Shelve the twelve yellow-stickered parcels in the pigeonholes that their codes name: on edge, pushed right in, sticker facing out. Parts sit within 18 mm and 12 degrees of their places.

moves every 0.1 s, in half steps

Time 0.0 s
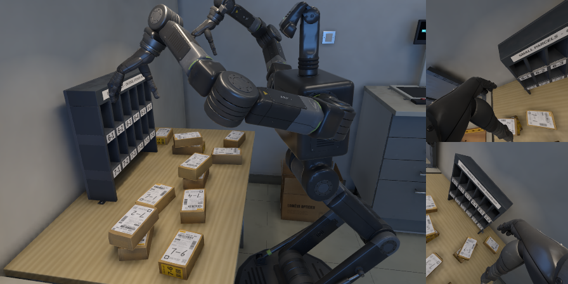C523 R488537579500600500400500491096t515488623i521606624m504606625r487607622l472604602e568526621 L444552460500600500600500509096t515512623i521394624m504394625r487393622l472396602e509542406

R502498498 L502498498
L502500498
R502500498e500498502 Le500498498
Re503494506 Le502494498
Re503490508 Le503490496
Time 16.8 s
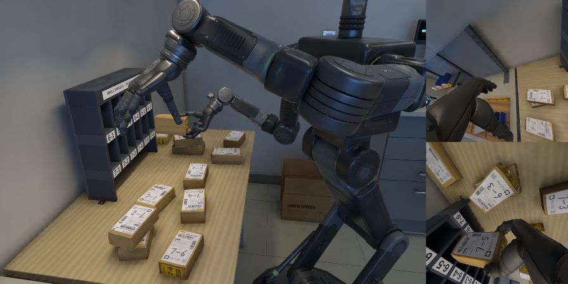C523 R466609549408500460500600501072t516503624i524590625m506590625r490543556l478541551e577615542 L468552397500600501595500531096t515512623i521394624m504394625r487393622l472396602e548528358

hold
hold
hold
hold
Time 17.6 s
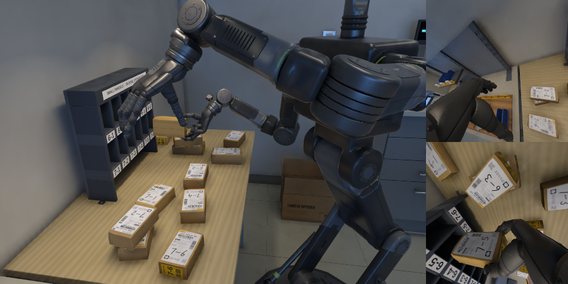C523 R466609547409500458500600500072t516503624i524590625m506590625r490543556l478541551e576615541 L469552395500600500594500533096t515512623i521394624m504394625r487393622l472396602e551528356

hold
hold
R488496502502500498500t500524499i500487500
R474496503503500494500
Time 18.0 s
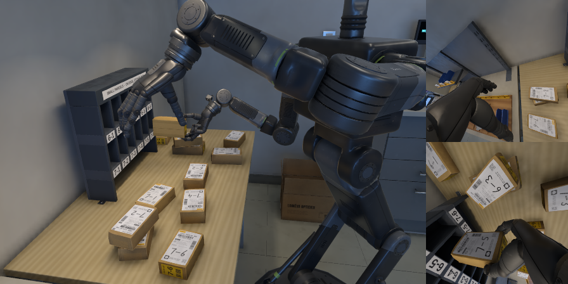C523 R465610548409501459501600500072t515503624i524590625m506590625r490543556l478541551e575615541 L469552396500600500594500533096t515512623i521394624m504394625r487393622l472396602e551528356

R461496507503500494500
R453498508501500494500
R445498509
R443498509
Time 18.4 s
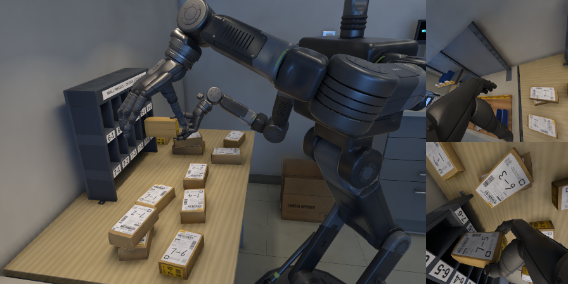C523 R455610549409505458505600501072t515503624i524589625m506590625r490543556l478541551e565613545 L469552396500600500594500533096t515512623i521394624m504394625r487393622l472396602e551528356

R441498512
R437500510
R435500513
R435502511502500500500
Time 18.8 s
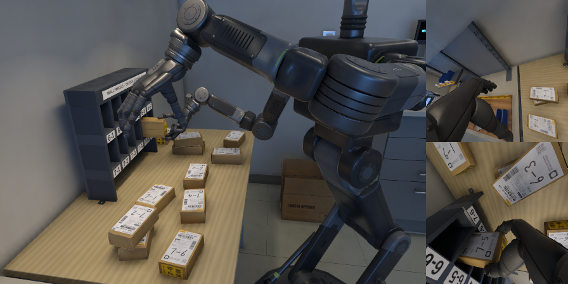C523 R441611552409505458505600501072t515503624i524589625m506590625r490543556l478541551e553610547 L469552396500600500594500533096t515512623i521394624m504394625r487393622l472396602e551528356

R443500511
R453500508
R470500504
R482498502
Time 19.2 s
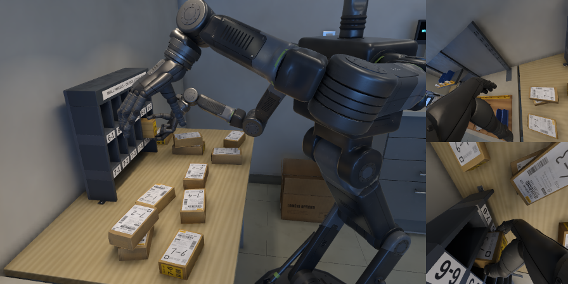C523 R431612554409505458505600502072t515503624i524589625m506590625r490543556l478541551e544606547 L469552396500600500594500533096t515512623i521394624m504394625r487393622l472396602e551528356

R492498501
hold
hold
hold
R498500500t501512500i500494500m500495499
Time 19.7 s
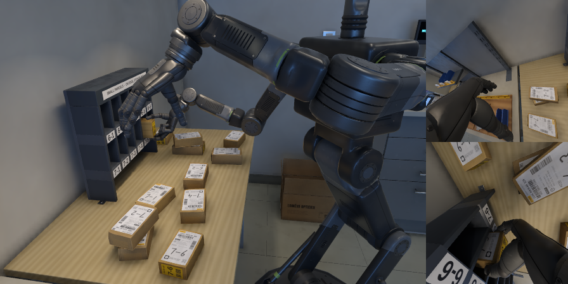C523 R430611554409506458505600502072t514503624i524589625m506590625r490543556l478541551e543606547 L469552396500600500594500533096t515512623i521394624m504394625r487393622l472396602e551528356

Rt501500500i501500500m501500500
R500502500t500499500i500501500m500501500
Rt500499500i500502500m500502500
R504504497t501500500i500502500m500502500
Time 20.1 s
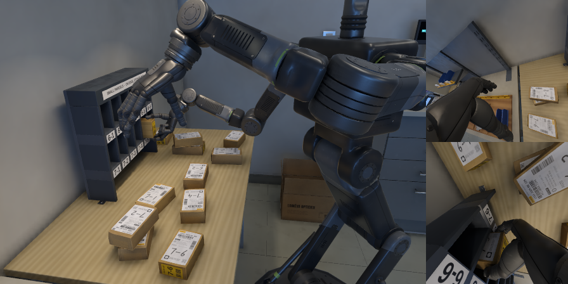C523 R429612554409505458505600502078t514499624i524591625m506592625r490543556l478541551e543606547 L469552396500600500594500533096t515512623i521394624m504394625r487393622l472396602e551528356

R506502497t501499500i500503500m500503500
R514500496t501494500i500508500m500508500r500499502l500499502
R522498497t501489499i500511500m500513500r500498506l501498505
R540494497502498500500t501488498i500510499
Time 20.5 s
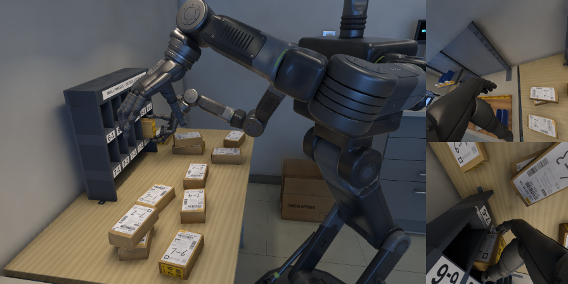C523 R432612554409506458505600502096t515489623i524603625m506603625r490541560l478540555e544607547 L468552396500600500594500533096t515512623i521394624m504394625r487393622l472396602e551528356

R558492498508496499500t500494499i500506499
R573492503522492495500t500499500r500500502l500500502e560508526
R582492509539486493500t500502501r500500502
R585492519553482491500r500500502l500500502
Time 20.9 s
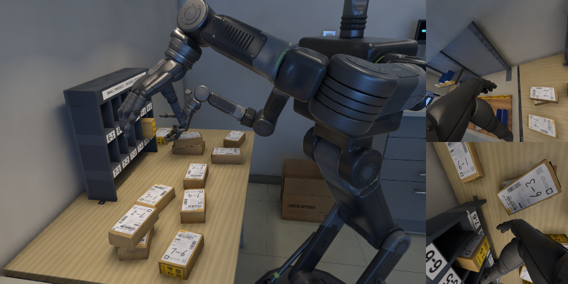C523 R447612555413518454508597523096t515487623i524606624m506606625r490541563l478539557e556608552 L469552396500600500594500533096t515512623i521394624m504394625r487393622l472396602e551528356

R585494529561478492500r500500502
R581496536564476494500r500500502l501500502
R580498542566476493500
R578500544568478495500e583468550
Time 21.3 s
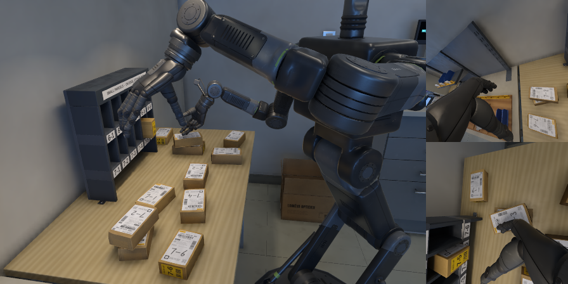C523 R464613563422544455506576564096t515487623i524606624m506606625r490541565l479539559e571604563 L469552396500600500594500533096t515512623i521394624m504394625r487393622l472396602e551528356

R577504546568478497500
R573508549567476501500
R571512549565476504500
R567520548567478505500e601470501
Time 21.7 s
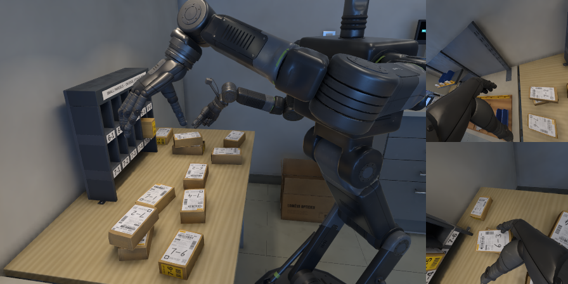C523 R480616574428562468492537592096t515487623i524606624m506606625r490541566l479539559e590598568 L469552396500600500594500533096t515512623i521394624m504394625r487393622l472396602e551528356

R562530544565478506500
R547532534553482505500
R533530524539488505500
R517520510523492505500
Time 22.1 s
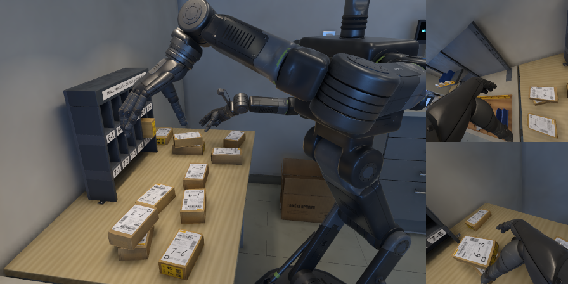C523 R489623582429568483479503598096t515488623i524606624m506606625r490541566l479539559e606594565 L469552396500600500594500533096t515512623i521394624m504394625r487393622l472396602e551528356

R506510503512496502500
hold
hold
hold
R496506497
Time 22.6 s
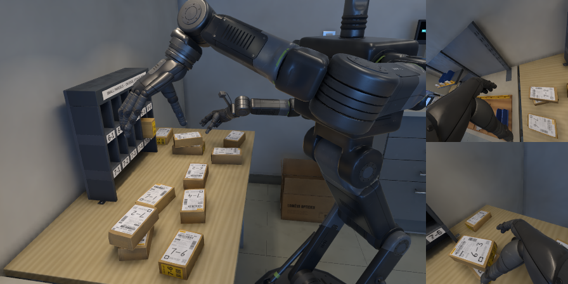C523 R489623582428568484478500598096t515488623i524606624m506606625r490541566l479539559e608595563 L469552396500600500594500533096t515512623i521394624m504394625r487393622l472396602e551528356

R489514493
R479524493e479514497
R473530491
R471532492
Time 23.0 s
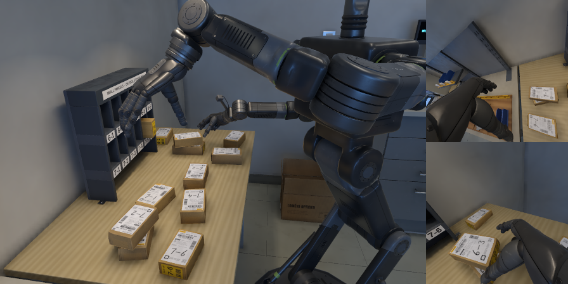C523 R485628581428568484478500598096t515488623i524606624m506606625r490541566l479539559e604598562 L469552396500600500594500533096t515512623i521394624m504394625r487393622l472396602e551528356

R473532491
R479526493
R485518494
R492508497
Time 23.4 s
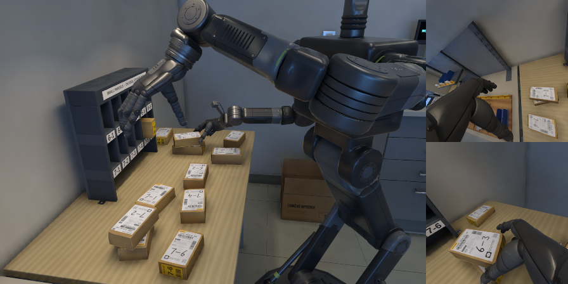C523 R480634580428568484478500598096t515488623i524606624m506606625r490541566l479539559e599602560 L469552396500600500594500533096t515512623i521394624m504394625r487393622l472396602e551528356

R498504498
hold
hold
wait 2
Rt500504501i500497501m500497500
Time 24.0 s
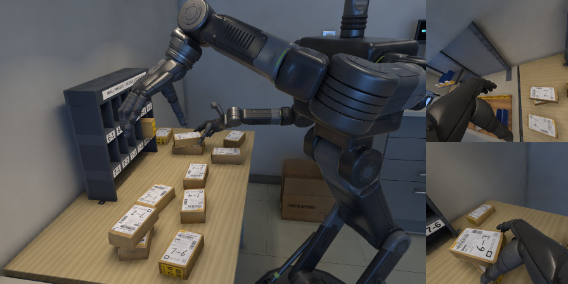C523 R480635580428568484478500598096t515488623i524606624m506606625r490541566l479539559e598602559 L469552396500600500594500533096t515512623i521394624m504394625r487393622l472396602e551528356

Rt500510501i500492501m500491500
Rt500514501i500487501m500487500
Rt499500500i500487500m500487500
Rt500500501i500499500m500499500
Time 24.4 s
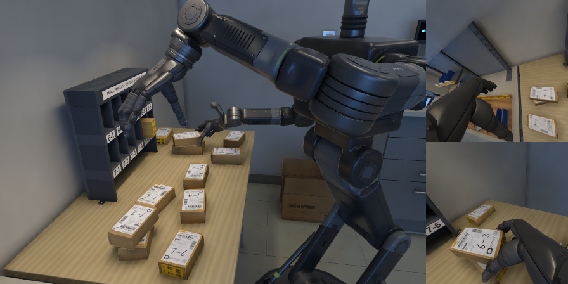C523 R480635580428568484478500598089t515491623i524595625m506596625r490541566l479539559e598602559 L469552396500600500594500533096t515512623i521394624m504394625r487393622l472396602e551528356

Rt500510504i499499501m500497500r500500499l500500499
Rt500520504i499497502m500495501r500500497l500500497
Rt500523502i499488502m500489500
R500496498498500500500m500488500r500500497l501501497
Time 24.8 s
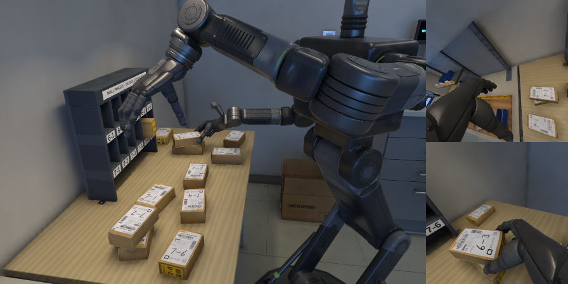C523 R480635580428568484478500598076t515504627i524595626m506595626r490541563l479539557e598602559 L469552396500600500594500533096t515512623i521394624m504394625r487393622l472396602e551528356

R500486498t501515500i499488501r500500497
R499474496496500499500t501512500i499489501m500488499l501501498
R498450488488504498500r500500497l500500498e494484529
R499428476477508495500t501514501i500492501m500491499l500500498
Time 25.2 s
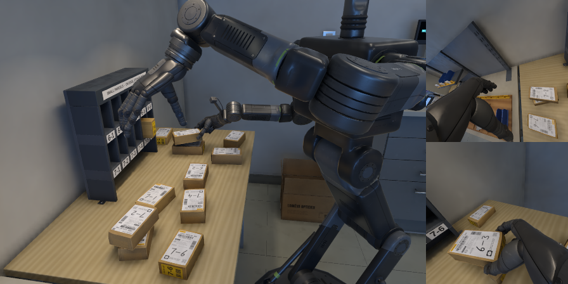C523 R479628578429568481481507598074t515503626i523592626m506592625r490541560l479540554e598600562 L469552396500600500594500533096t515512623i521394624m504394625r487393622l472396602e551528356

R498416456465510494500
R496412438453510492500i500493500r500501498l500501498e456496522
R492416422449512493500e442504516
R491420414447512493500e430512505
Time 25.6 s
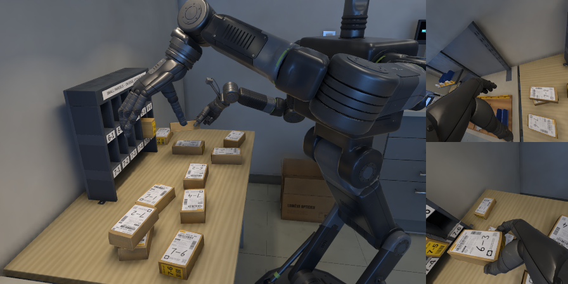C523 R479611565430563466490538592074t515503626i524592626m506592625r490541557l478541552e590600567 L469552396500600500594500533096t515512623i521394624m504394625r487393622l472396602e551528356

R488426411445514495500t502514501i499493501r500501498l500501499e422520490
R486428407445514497500e415522481
R484430405445512497500
R482434406445512499500
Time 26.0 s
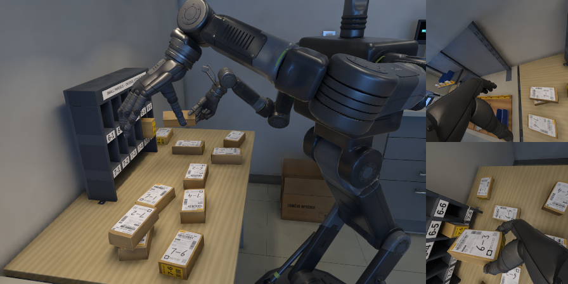C523 R475597546428549451499570571074t516503626i523593626m506592625r490542556l478542551e573604563 L469552396500600500594500533096t515512623i521394624m504394625r487393622l472396602e551528356

R477436404444514501500
R471438403444514501500
R464442406446512503500e415516436
R456444409446512505500e420512430
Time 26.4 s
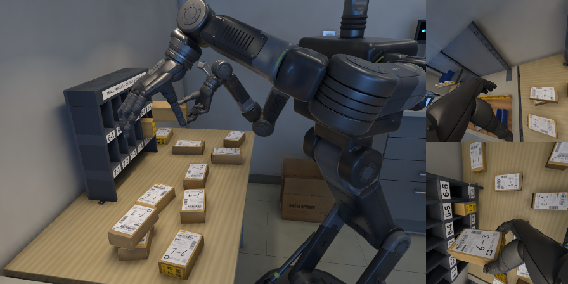C523 R468584526422527444504592539074t516503626i523593626m506592625r490542556l478542551e554608551 L469552396500600500594500533096t515512623i521394624m504394625r487393622l472396602e551528356

R444450423446512507500e432510424
R431456436447512509500e439506421
R434470456457512508500t499514501r500501500e457502435
R446482475469508506500
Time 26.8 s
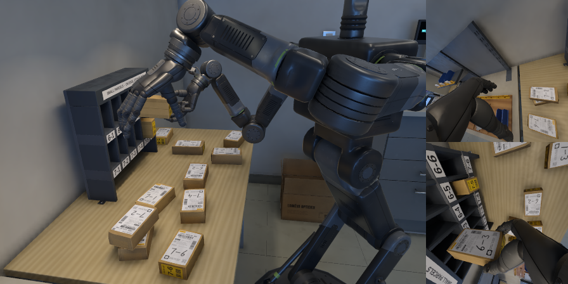C523 R454576515416505446502600506074t516503626i523593626m506592625r490543556l478542551e542610536 L469552396500600500594500533096t515512623i521394624m504394625r487393622l472396602e551528356

R470490490482504504500
R488494498492502503500
hold
hold
R502498500
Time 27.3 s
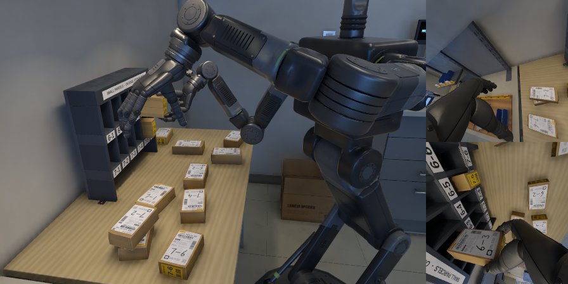C523 R451575514416500447500600500074t515504626i523593626m506593625r490543556l478542551e540609533 L469552396500600500594500533096t515512623i521394624m504394625r487393622l472396602e551528356

hold
hold
R494496501499500496500
R484496502499500494500
R468496504501500494500
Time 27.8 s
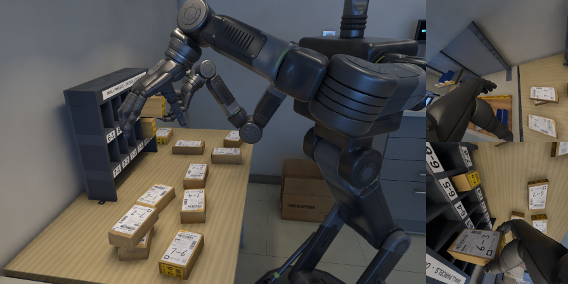C523 R449575514416502446503600500074t515504626i523593626m506593625r490543556l478542551e538608533 L469552396500600500594500533096t515512623i521394624m504394625r487393622l472396602e551528356

R456498506501498496500
R445498509
R437500510500500500500
R435500513
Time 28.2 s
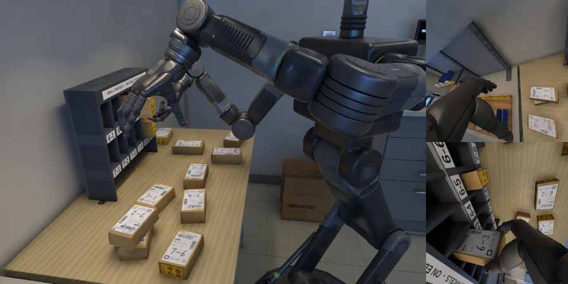C523 R438576516416504446505600500074t515504626i523593626m506593625r490543556l478542551e530604534 L469552396500600500594500533096t515512623i521394624m504394625r487393622l472396602e551528356

R437500514
R441502512
R453502508t498513501i500492501
R467500506
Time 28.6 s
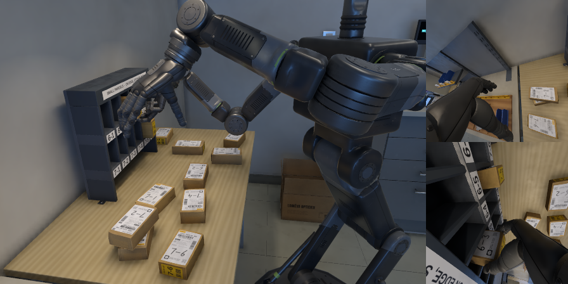C523 R425577518416504446505600500074t515503626i523593626m506593625r490543556l478542551e523599534 L469552396500600500594500533096t515512623i521394624m504394625r487393622l472396602e551528356

R480498505
R492498501
Rt501514501
R498498500
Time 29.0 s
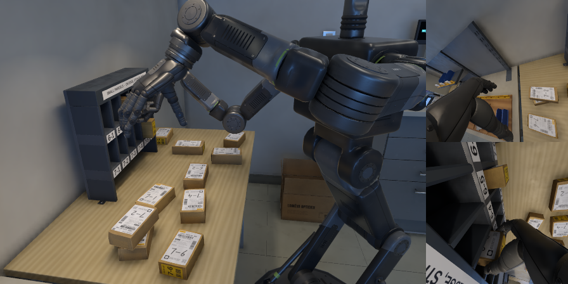C523 R423577519416505446505600500074t514503626i523593626m505593625r490543556l478542551e522597534 L469552396500600500594500533096t515512623i521394624m504394625r487393622l472396602e551528356

hold
hold
R500498500
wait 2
Rt502514501
R500498500500500500500t502511501i500493501m500491500
Rt501505500i500497500m500496500
Rt500499500i500501500m500501500
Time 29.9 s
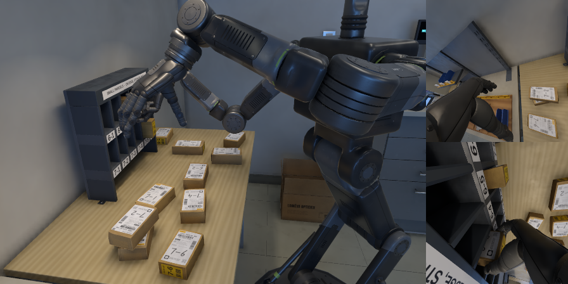C523 R423577519416505446506600500075t514503626i523593626m505593626r490543556l478542551e522597534 L469552396500600500594500533096t515512623i521394624m504394625r487393622l472396602e551528356

hold
R502498500t500499500i500502500m500502500
Rt500499500i500502500m500502500
Rt501496500i500504500m500505500
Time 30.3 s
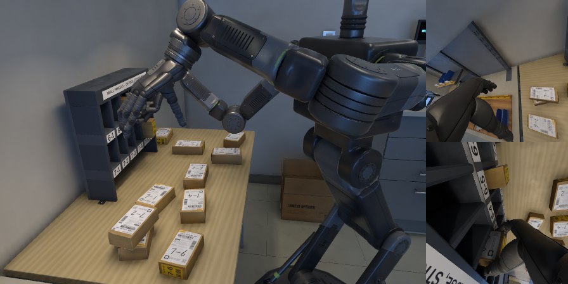C523 R422577519416505446506600500081t513500626i523596626m505596625r490543556l478542551e522597534 L469552396500600500594500533096t515512623i521394624m504394625r487393622l472396602e551528356

Rt501491499i500506500m501511500r500500503l500500503
Rt502489497i500506499r500499504l501498505
Rt502490497i501506498r500498507l501498506
Rt501495499r500499504
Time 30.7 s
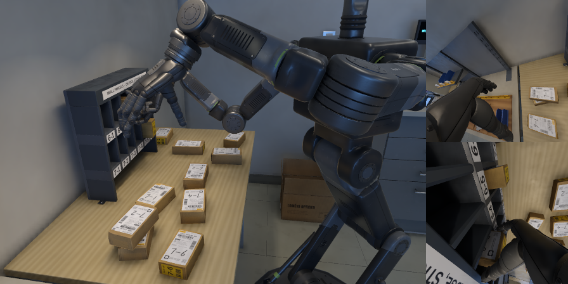C523 R422577519416505446505600500096t515489623i523604625m506606625r490542561l479540556e522597534 L469552396500600500594500533096t515512623i521394624m504394625r487393622l472396602e551528356

Rt500499500i500502500r499500503
Rr500500502l500500502
Rr500500502
hold
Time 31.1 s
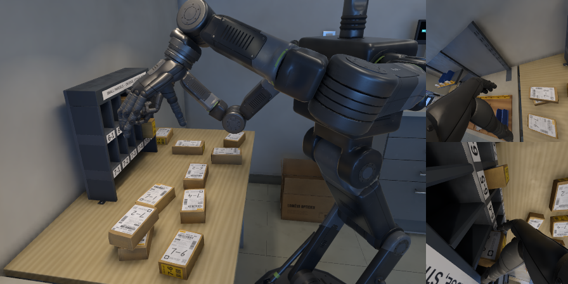C523 R422577519416505446505600500096t515488623i523605625m506607625r490541565l478540559e522597534 L469552396500600500594500533096t515512623i521394624m504394625r487393622l472396602e551528356

Rr500499501l500499501
hold
Rr500499501
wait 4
R504496499
hold
R504496497
R504496497
hold
Ri501502499
hold
